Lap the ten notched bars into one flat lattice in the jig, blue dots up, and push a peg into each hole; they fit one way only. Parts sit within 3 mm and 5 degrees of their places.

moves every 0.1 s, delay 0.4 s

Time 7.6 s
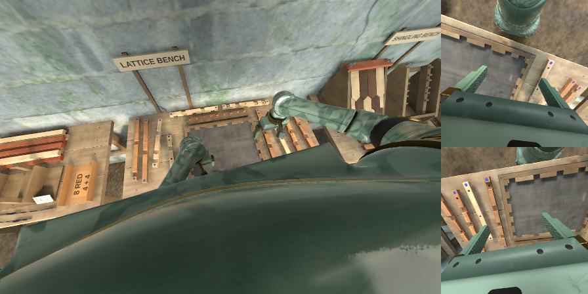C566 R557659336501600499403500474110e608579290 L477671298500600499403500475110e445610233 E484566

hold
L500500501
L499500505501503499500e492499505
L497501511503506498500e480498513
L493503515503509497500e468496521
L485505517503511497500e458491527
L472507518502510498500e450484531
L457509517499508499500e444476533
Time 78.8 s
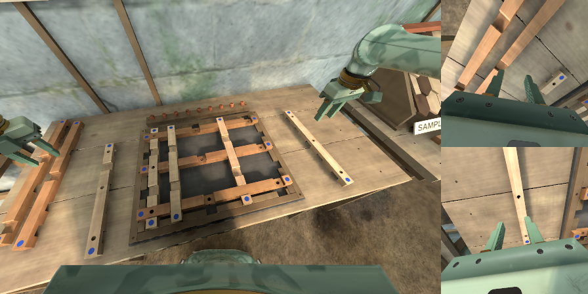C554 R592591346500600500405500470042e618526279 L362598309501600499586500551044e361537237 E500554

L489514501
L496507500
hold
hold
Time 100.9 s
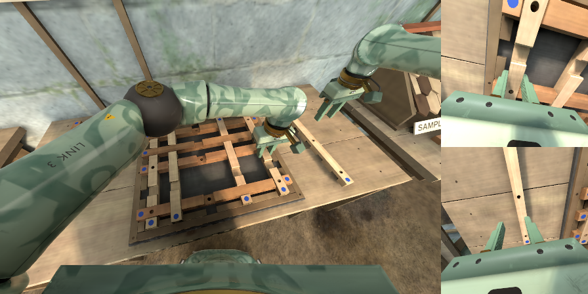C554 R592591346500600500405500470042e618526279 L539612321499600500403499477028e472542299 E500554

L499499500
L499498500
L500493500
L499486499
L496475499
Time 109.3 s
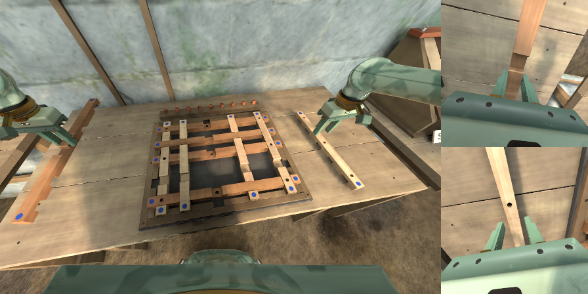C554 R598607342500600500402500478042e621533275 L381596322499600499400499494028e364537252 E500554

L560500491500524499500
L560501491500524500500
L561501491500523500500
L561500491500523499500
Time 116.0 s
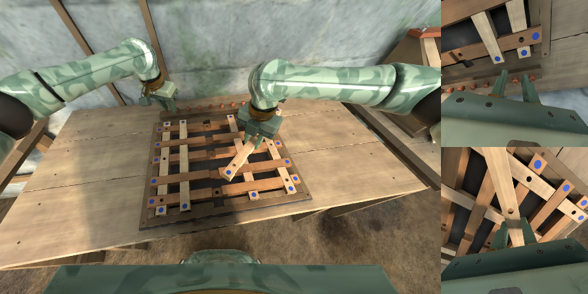C554 R522598321500600498588500452027e589538299 L447598369506598521403500525031e404544298 E500554

R463510489500484500500
R472508492500492500500
R483506495
R493503497
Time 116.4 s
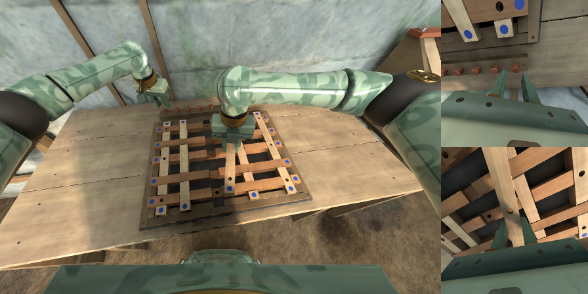C554 R504600316500600497600500505027e573543304 L440603377504597523402500519031e407546299 E500554

hold
hold
R500499500
L500500499
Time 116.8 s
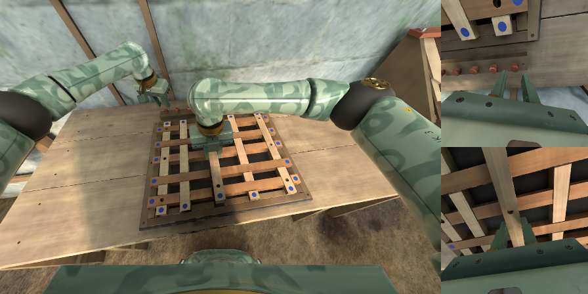C554 R493604314501600497599500516027e565545305 L440603377504597523402500520031e407546299 E500554

R501501500501500500500 L500501499
R501504500 L500503499
R501505499 L501504500
R500504499 L500504500
R500504500 L500504499
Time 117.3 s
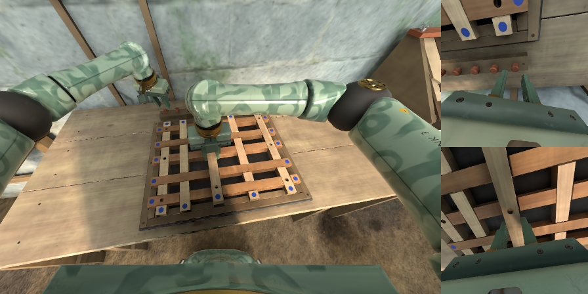C554 R493604314501600497599500515027e565546305 L440603377504597523402500520031e407546299 E500554

R500505500 L500504499
R500505499 L500505499
R500504499 L500505499
R500503500 L500504500
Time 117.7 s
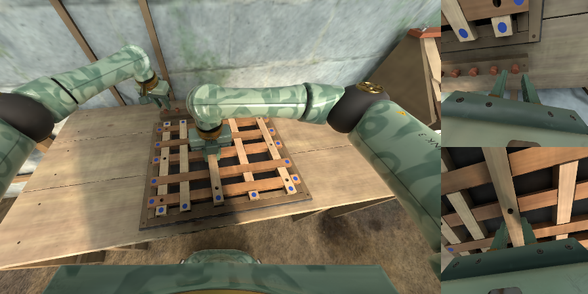C554 R493606314501600498599500516027e565547304 L440605377504597523402500520031e407547299 E500554

R500503500 L500504500
R500504499501500501500 L501504499
R500505499 L500504499
R500504500502500500500 L500502500
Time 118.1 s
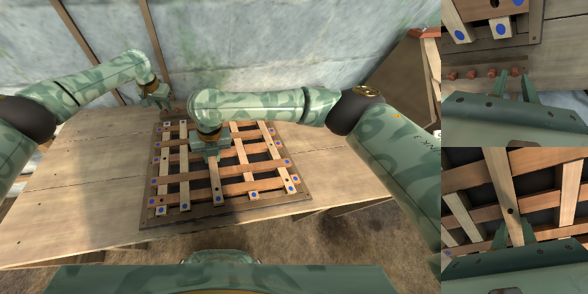C554 R493609314501600498599500515027e565549304 L440607377504597523402499520031e408548299 E500554

R500504499
hold
hold
L500499499500500500469
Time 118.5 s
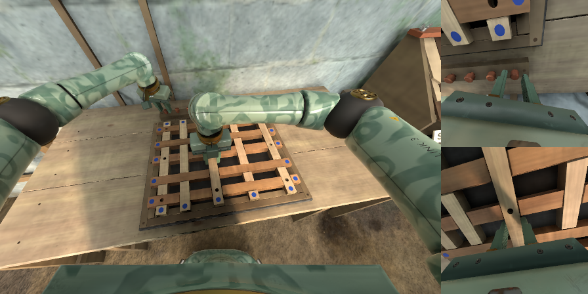C554 R493611314500600499599500515027e565550304 L440609377504597523402499520031e408549299 E500554

hold
hold
hold
hold
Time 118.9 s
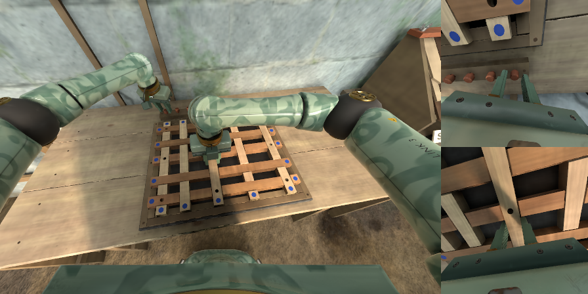C554 R493611314500600500599500515027e565551304 L440609377504597523402499520029e408549299 E500554

hold
R500500499500500500513 L500493499
R500499499 L500485499
L500478499500499500500
R500498500 L500475498500497500500
R501493500 L501476495500492500500
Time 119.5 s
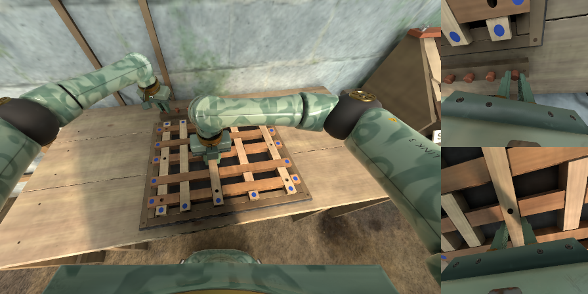C554 R493611314500600500599500515038e565551304 L440608377504597523402500520017e408549299 E500554

R501486500 L503480490500487500500
R501480504 L504487483500485500500
R501476509500502500497 L505494477499483500500
R502480515498510500497 L507499470499478500500e487489493
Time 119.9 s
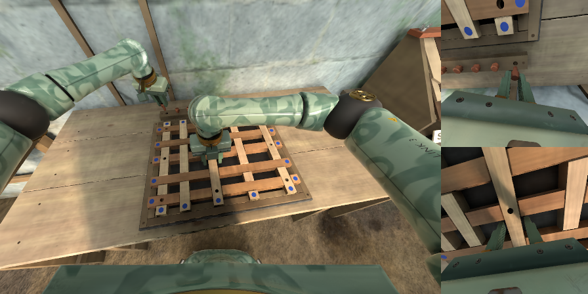C554 R493610314500600500599500515040e565550304 L440598376503597524401499513017e406544299 E500554

R503486522496519500500 L508502464499473500500
R503492527494531501500 L509506463499473500500
R503496529493542501500 L509510465500476500500
R503499531493547503500 L506510473499485500500
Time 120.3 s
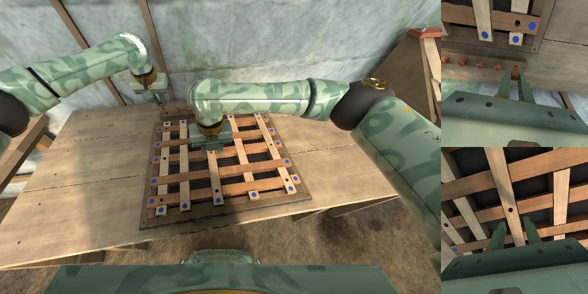C554 R494601318500600499600500509037e565543305 L443595367496597524401499485017e401540297 E500554

R503500531494548504497 L504508483499493499500
R502500531494548505500 L503504492
R501499533495548507500 L501501497
R502499534497548508500e509498500
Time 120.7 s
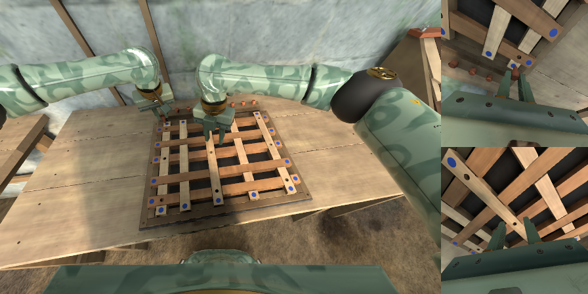C554 R495599331494599490587500451037e564540305 L446598352488597521411499454017e397537295 E500554

R502499535498548508497e510497499
R502499536500549509500e510497499
R503499536502549509500e510497499
R504499536503548509500e508495499
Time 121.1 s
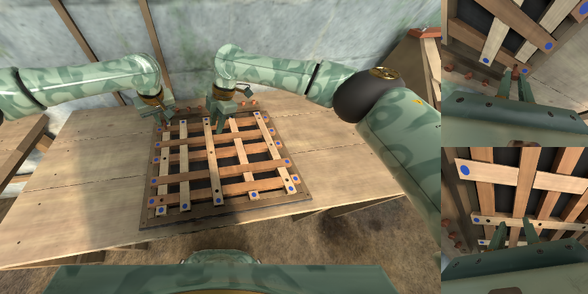C554 R497599345477597492532500405034e566540305 L446600350488597520412499452017e397537294 E500554

R504500537504548508500e501493500
R506500537506548507500e494490501
R507500537507547506500e485491502
R506502537506537504500e476497501
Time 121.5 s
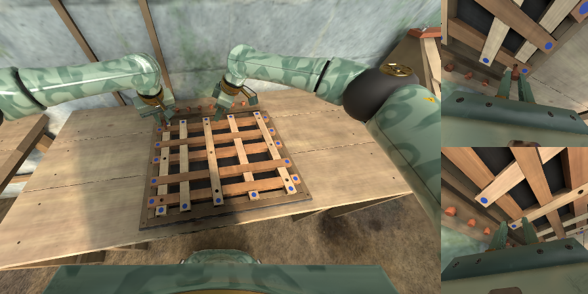C554 R498599362467593515458500409031e569538305 L446600350488597520412499452017e397537294 E500554

R506505536505527502500
R505506527504515501500
R502505516502505500500
R501502507
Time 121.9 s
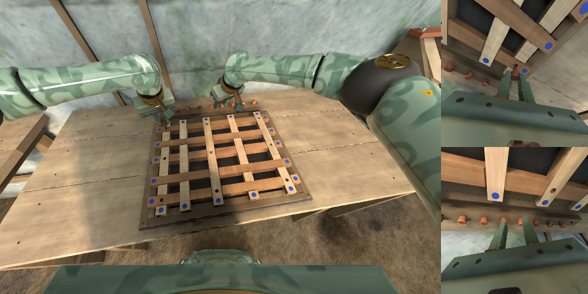C554 R501600379479588542410499456031e563535305 L446599350488597520412499452017e397537294 E500554

hold
hold
hold
R499504500 L500503500
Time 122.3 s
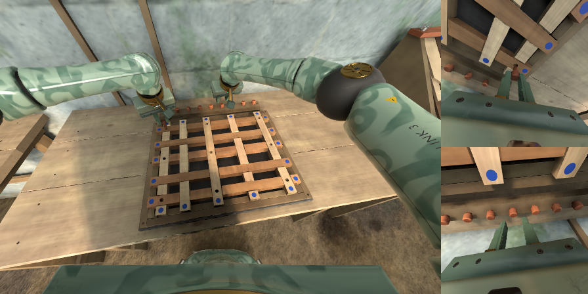C554 R503602387484587547405500469031e555539305 L446599350488597520412499452017e397537294 E500554

R499508501 L500506500
R499510500 L500508500
R500510499 L500509500
R500508499 L500511499
R500506500 L500511499
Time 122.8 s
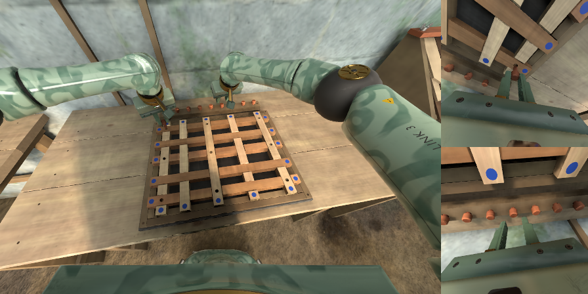C554 R503603387484587547405500468031e554541305 L446600350488597520412499452017e397538294 E500554

L500508499
L500506499
hold
hold
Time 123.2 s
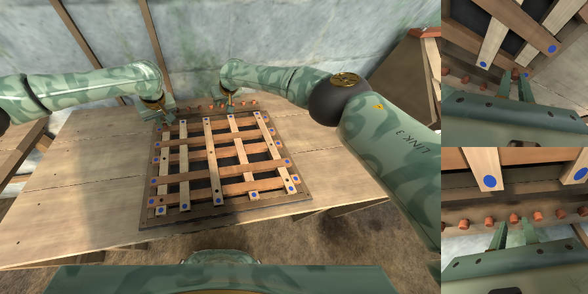C554 R503608387484587547405500468031e553543305 L446605351488597520412499452017e397541294 E500554

hold
R500500499500500500469
hold
R500499500
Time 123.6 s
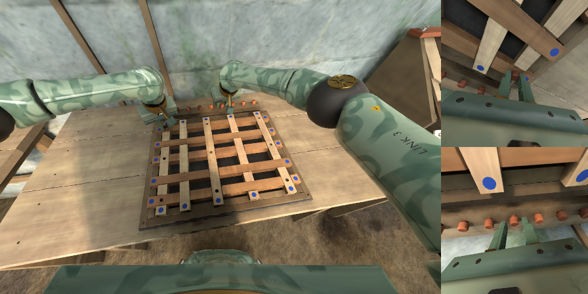C554 R503608387484587547405500468031e553543305 L446607351488597520412499452017e397542294 E500554

hold
hold
hold
R500493499 L500500500500500500515
R500486499 L500499500
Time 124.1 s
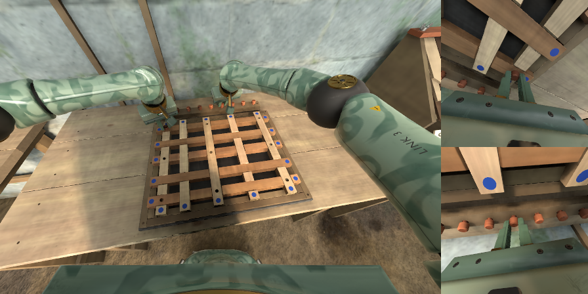C554 R503608387484587547405500468016e553543305 L446607351488597520412499452017e397541294 E500554

R500479500
R501474499500501500500 L500497499
R506475496500503500500 L500492499
R511479494500505500500 L500487501
R517487491500508500500e519480499 L501486505
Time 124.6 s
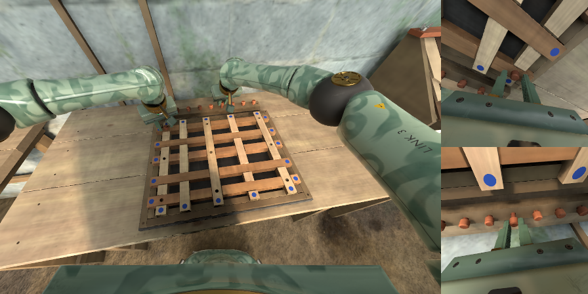C554 R503604387484587547405500468016e554540305 L446607351488597520412499452032e397541294 E500554

R525494487500510500500 L502486509500501500500
R536498480500514500500 L504488515500507500500
R544501475499518500500 L505492522500515500500
R547502474499519500500 L507497530500525501500
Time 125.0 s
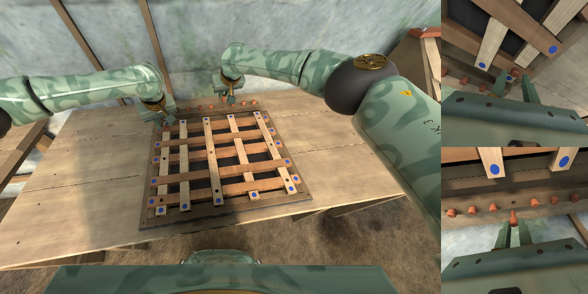C554 R506594386487587548403500474016e561532305 L446603351488597520412499452032e397539295 E500554

R547503474499519499500 L508501537501534501500
R543507476499516499500e527487490 L509505538501536500500
R537510480499513500500e523492491 L508506536501533500500
R526509486499508500500e515496494 L506506528501521500500
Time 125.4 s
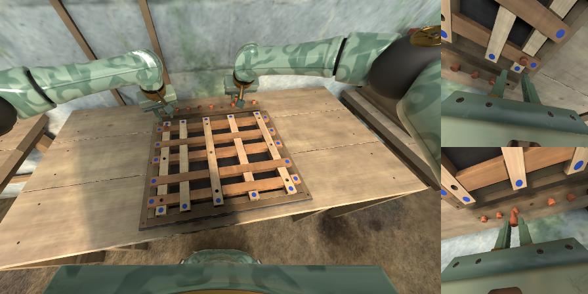C554 R522594377498586550400500497016e577524302 L448599360492597522406499467032e402540298 E500554

R515508491e511501496 L504505518
L502503509501502500500
R501500498
L499499500
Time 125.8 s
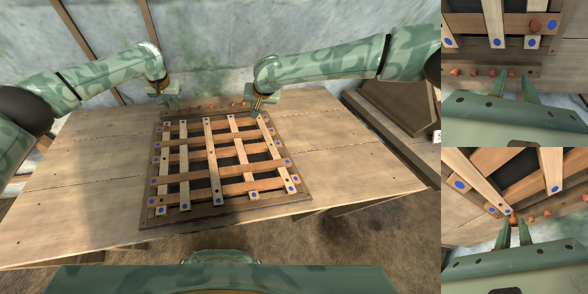C554 R539597367509587549402500519016e587520298 L452601375503597523401499516032e413545302 E500554

hold
R500500500 L500500500
R500503500 L500504500
R499506500 L500508500
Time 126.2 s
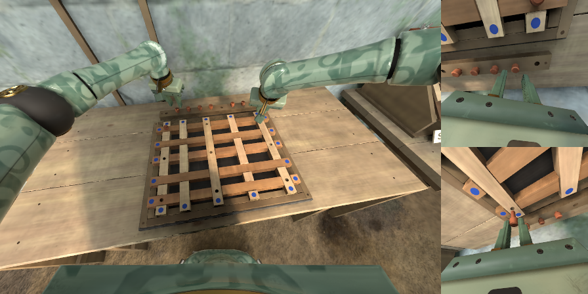C554 R542598365510587548402500520016e589521298 L453603379504597523402499520032e416546303 E500554

R499508500 L500511500
R500509499 L500511499
R500510499 L500508499
R500510499 L500505499
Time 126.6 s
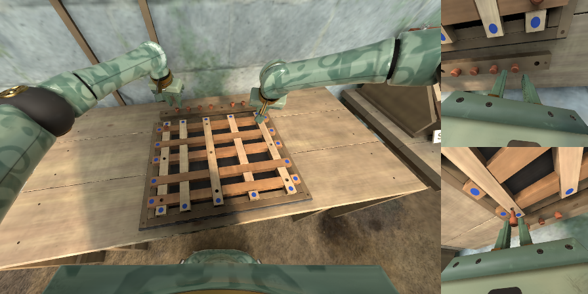C554 R542600366510587548402500520016e588522298 L452604379504597523402499520032e417547303 E500554

R500508500 L500503499
R500506500
hold
L500499500
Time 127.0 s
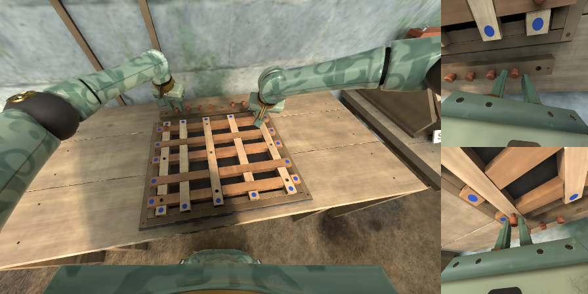C554 R542604366510587548402501520016e588524299 L452608379504597523402499520032e417549302 E500554

hold
L501499500500499500469
hold
L500499499
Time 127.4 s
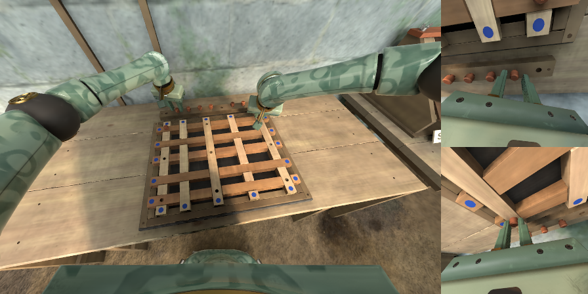C554 R542606366510587549402501520016e588525299 L452609379504597523402499520032e417549302 E500554

hold
hold
hold
R500500499500500500515 L500494500
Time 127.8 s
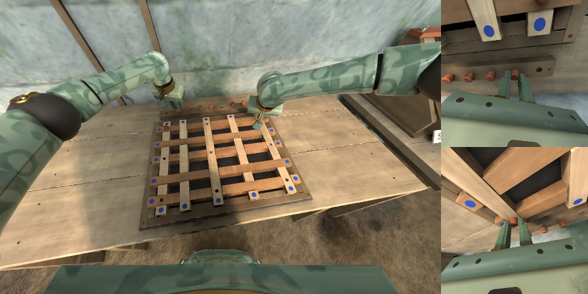C554 R542606366510587549402501520016e588525299 L453609379503597523402499519017e417549303 E500554

R500499499 L500487500
L500479499
L500473497
R500494499 L500474492500499500500
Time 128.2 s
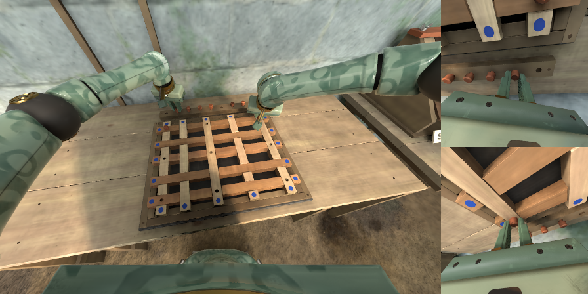C554 R542606366510587549402501520027e588525299 L453608379503597523402499519017e417549302 E500554

R499489500 L500478485500497500500
R497486503 L500486475500493500500e477488492
R494485506 L499494463500490500500
R489488509500498500500 L499499452499488500500
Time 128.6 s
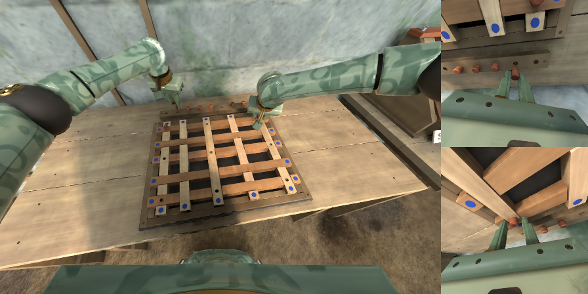C554 R542605366510587548402501520031e588525299 L453598378503597523402499518017e414544302 E500554

R484491513500495500500 L500501443499486499500
R479495517500490500500 L500502438499484499500
R476498520500486500500 L500502438499484500500
R470501525501481500500 L500502439498484500500
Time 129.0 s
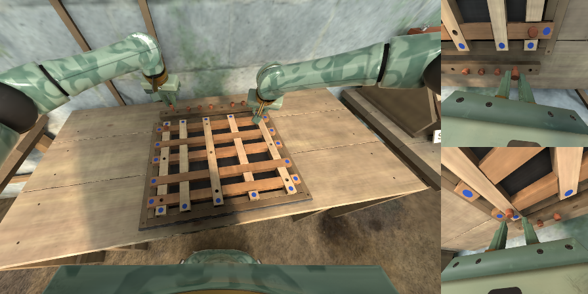C554 R539599368510587549402501519031e586523299 L452594363500597525400499504017e402540297 E500554

R465503529501478500500e472518508 L500502441498485500500
R467505527501481501500e469520508 L500506448499488500500
R472505523501486501500 L500510457499492500500
R481505517501493500500 L500510470499496500500
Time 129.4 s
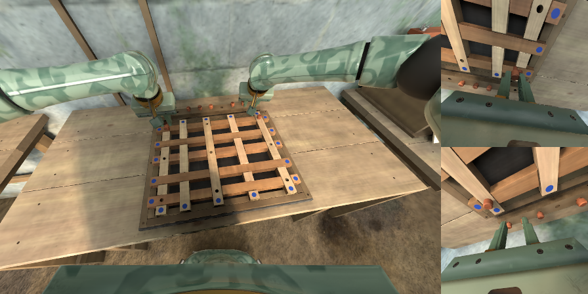C554 R528599378500587549400501498031e578528303 L452595336495597524402499480017e391536290 E500554

R489504510 L501508482
R495502504501499500500 L501505492
hold
L500500499
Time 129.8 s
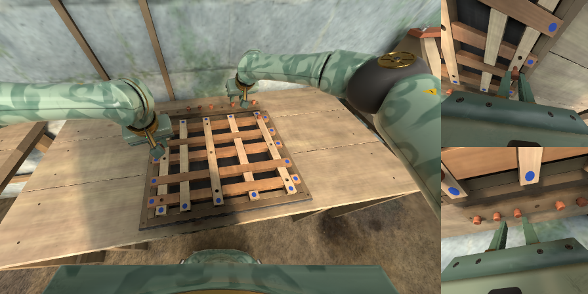C554 R516601388489587548403500477031e565536305 L452598318491597523405499468017e387535287 E500554

L500499499
R500500500
R500504500 L500502500
R499508499 L499506501
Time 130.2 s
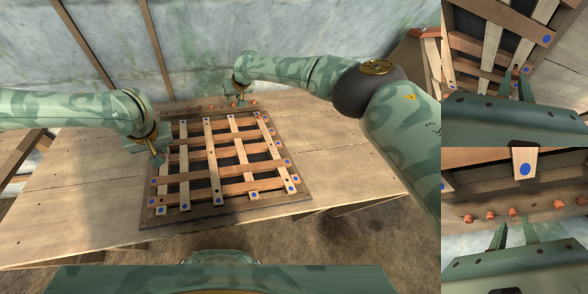C554 R515602389488587548403500476031e563537305 L452600316491597522405499468017e387535287 E500554

R500510499 L499508500
R500510500 L500509500
R500508500 L500510500
R500506500 L500510499
R500503499 L500508499
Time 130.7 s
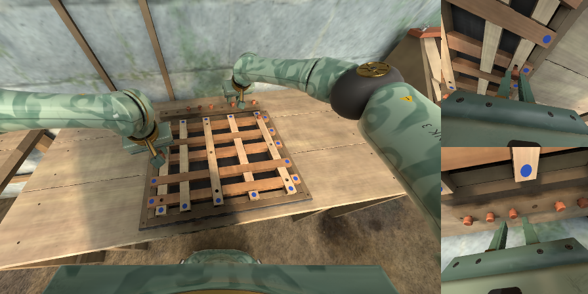C554 R515605389488587548403500476031e562539305 L452601316491597522405499468017e387537287 E500554

L500506499
hold
L500501500
R500499500500500500469
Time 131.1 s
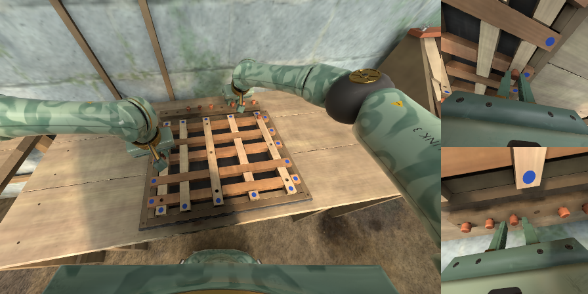C554 R515608389489587548403500476031e562541305 L452606316491597522405499468017e387539287 E500554

hold
hold
hold
hold
